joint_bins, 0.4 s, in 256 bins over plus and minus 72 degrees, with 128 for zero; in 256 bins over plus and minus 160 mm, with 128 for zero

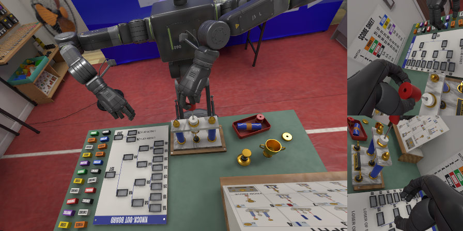R joints 118 73 -111 112 108 -56 -14, 422 -270 1132, 0 1 -100, 64 77 1, 38, tips 15 20 124, 23 73 125, 6 73 125, -10 40 66, -21 39 59. L joints 124 29 -108 104 99 -49 32, 451 2 1197, 0 0 -100, -71 71 0, 26, tips 16 -25 124, 23 -67 125, 6 -65 125, -11 -43 56, -22 -42 51. Torso joints 381. Base. Camera 831 22 1641, -59 -15 -80, 0 98 -18

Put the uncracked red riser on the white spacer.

128 128 128 128 128 128 128 100 128 128 128 128 128 128 128 128 128 128 128 128 128 128 128 127 129 128 129 127 129 129 28 128 128 128 128 128 128 128 128 128 128 128 128 128 128 128 128 128 128 128
